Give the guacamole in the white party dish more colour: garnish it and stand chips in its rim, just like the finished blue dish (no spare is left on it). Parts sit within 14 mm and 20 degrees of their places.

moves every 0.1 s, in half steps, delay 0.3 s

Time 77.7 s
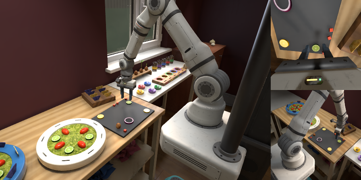C527 R491638490500600499409500541046e528501456

hold
hold
hold
R503510500
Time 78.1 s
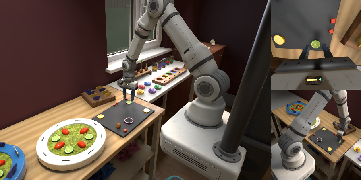C527 R493642494500600500410500544046e528504460

R504522501
R501528501
R500526500
R501518499
R500510500
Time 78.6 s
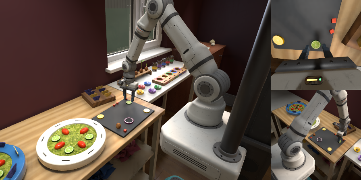C527 R493645494500600500410500544046e527506462

R500506500
R500502500
hold
hold
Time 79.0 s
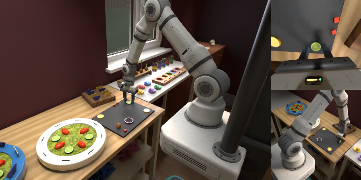C527 R493648494500600500410500544046e526508463

R500500500500500500490
hold
hold
hold
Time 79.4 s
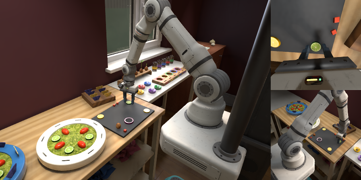C527 R493648494500600500410500544044e525508463

R500498500
R501488499500498500500
R499476496500496500500
R489460486500492500500
R476452473500490500500
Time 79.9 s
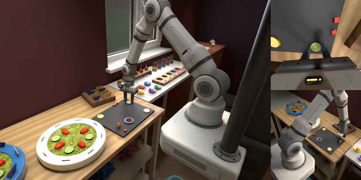C527 R493648494500600500410500544036e526508463

R457452450500484500500
R441460429500480500500
R431472416500480500500
R427484415500480500500
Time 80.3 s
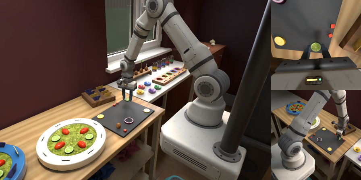C527 R488639488500600500407500537036e527502456

R427490415500480500500
R427494412500480500500
R427496412499478501500
R427498412499478501500
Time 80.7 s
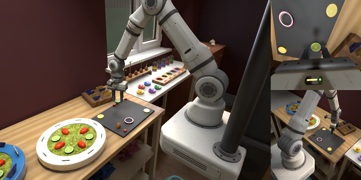C527 R473634471500600501403500523036e520500444

R427498415499480501500
R427498415500480500500
R425498413500480500500
R427498412497478500500
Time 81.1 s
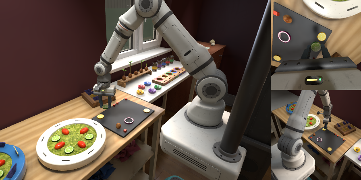C527 R458634452500600501400500508036e513503433

R427500412499478501500
R428502416499480501500
R438504426500484500500
R450506440500486500500
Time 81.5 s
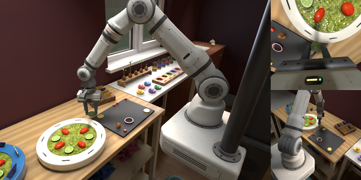C527 R444633436500600500400500494036e507506425

R466510458499490501500
R480512475499492501500
R490508490
hold
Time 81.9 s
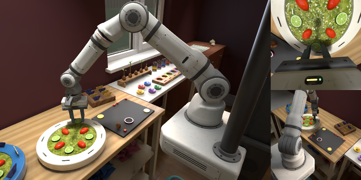C527 R432635421500600500402500482036e500514416

hold
hold
R501510501
R503518500
R503524500
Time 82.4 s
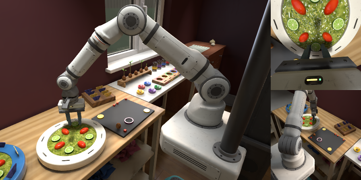C527 R430636420500600500402500480036e499515415

R501522501
R501516501
R500508500
R500504500
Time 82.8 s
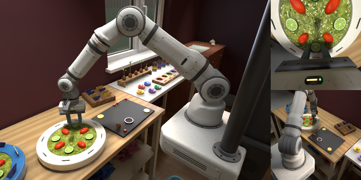C527 R431640420500600500402500480036e497517415

hold
R500500500
hold
R501500499500500500509
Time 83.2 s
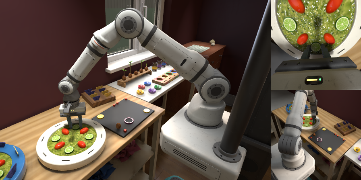C527 R431642420500600500402500480036e497518415

hold
hold
R500498500
R500496500
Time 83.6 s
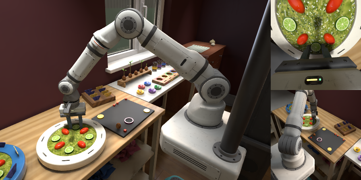C527 R431642420500600500402500480045e497518415

R500482500
R500468500
R500472500
hold
hold
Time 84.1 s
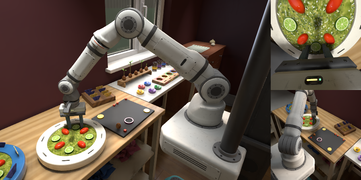C527 R431640420500600500402500480045e497517415

hold
R513492501500506500475
R528486502501514499500
R551484505503522500500
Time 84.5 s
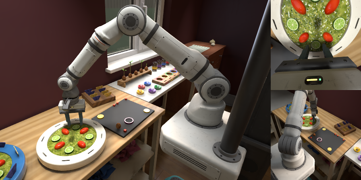C527 R431637420500600500402500480045e499515415

R568488505504526499500
R585492505504532499500
R595496506504536499500
R599498507506538500500
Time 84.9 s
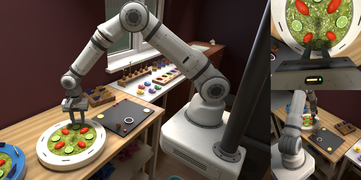C527 R438635420500600501400500491025e504509415

R601500509506538497500
R600502506506538497500
R600504506506538497500
R600504506506538497500
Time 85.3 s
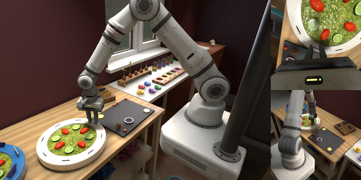C527 R455634422501600504401500514020e510502415

R599506507504538499500
R586510506504534499500
R569510503504528499500
R545512502503518497500
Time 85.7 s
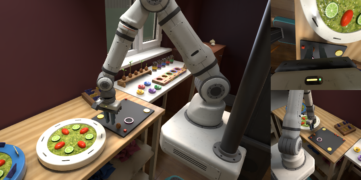C527 R478635423504600507410501544020e520494415

R527512501501512499500
R513508501
hold
hold
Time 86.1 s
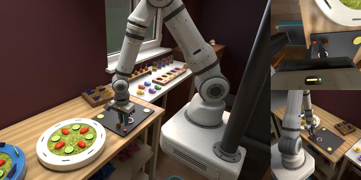C527 R491638424506599508419500559020e521493416

R499510499
R499520499500498500500
R499530499500496500500
R499536499500496500500
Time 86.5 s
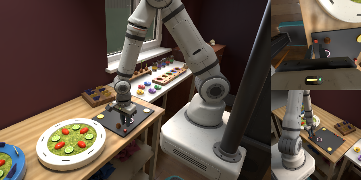C527 R492639424506599508420500560020e520493416

R499534499
R500524500500498500500
R500514500
R501510501
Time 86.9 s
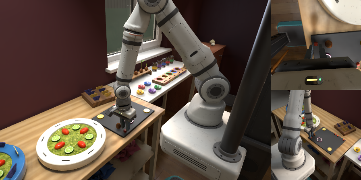C527 R492646423506599508419500558020e514498416

hold
hold
hold
R501498499500500500491
